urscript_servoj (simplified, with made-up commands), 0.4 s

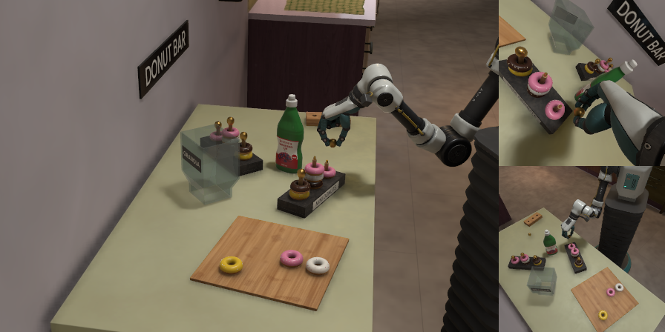R joints 20 6 114 -12 -100 23, 483 -305 133, 1 -1 -100, 87 -49 2, 16, tips 15 31 125, 24 61 126, 6 61 125, -10 42 57, -22 41 52. Torso joints 451. Base. Camera 1187 1349 935, -24 -86 -45, -97 26 1
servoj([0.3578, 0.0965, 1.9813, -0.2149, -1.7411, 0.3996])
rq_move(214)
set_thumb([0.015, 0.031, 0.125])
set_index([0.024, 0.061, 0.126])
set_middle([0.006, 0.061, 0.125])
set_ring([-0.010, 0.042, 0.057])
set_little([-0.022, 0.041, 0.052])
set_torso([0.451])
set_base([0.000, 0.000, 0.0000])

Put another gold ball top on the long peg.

servoj([0.5780, -0.0135, 1.7940, -0.1538, -1.7162, 0.1590])
rq_move(252)
set_thumb([0.016, 0.045, 0.121])
set_index([0.023, 0.054, 0.124])
set_middle([0.006, 0.057, 0.123])
set_ring([-0.011, 0.043, 0.056])
set_little([-0.021, 0.040, 0.052])
